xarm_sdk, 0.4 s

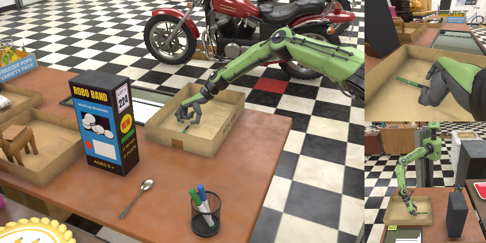R 432 -631 23, 31 44 -84, 74 -67 -7, 14, tips 17 26 106, 17 67 108, 7 44 74, -11 40 66. Camera 790 409 737, -26 -80 -54, -95 32 -2
arm.set_servo_cartesian([432.0, -630.5, 23.4, -175.0, -32.3, 45.2])
arm.set_gripper_position(125)
arm.move_thumb(17.1, 26.5, 106.3)
arm.move_index(17.3, 67.4, 107.8)
arm.move_middle(6.5, 43.7, 73.9)
arm.move_ring(-10.5, 40.1, 65.8)

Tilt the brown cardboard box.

arm.set_servo_cartesian([433.0, -629.3, 2.2, -178.9, -29.0, 42.6])
arm.set_gripper_position(126)
arm.move_thumb(17.2, 26.8, 107.1)
arm.move_index(17.3, 67.5, 107.9)
arm.move_middle(6.5, 43.9, 73.5)
arm.move_ring(-10.1, 40.0, 65.6)
